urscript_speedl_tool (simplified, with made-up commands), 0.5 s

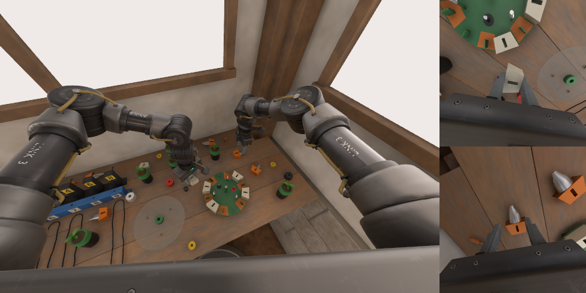R 124 633 524, 0 100 0, 27 0 -96, 50. L -126 595 310, 0 100 0, -65 0 -76, 31. Base. Head -3 50. Camera 1528, 0 77 64, 100 0 0

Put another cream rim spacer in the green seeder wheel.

right: speedl(in_tool([0.000, -0.002, 0.018, 0.00, 0.00, -0.02]), a=5)
right: rq_move(139)
left: speedl(in_tool([0.098, -0.177, 0.014, 0.01, 0.01, -1.52]), a=5)
left: rq_move(255)
set_base([0.000, 0.000, 0.000])
set_head([0.00, 0.00])
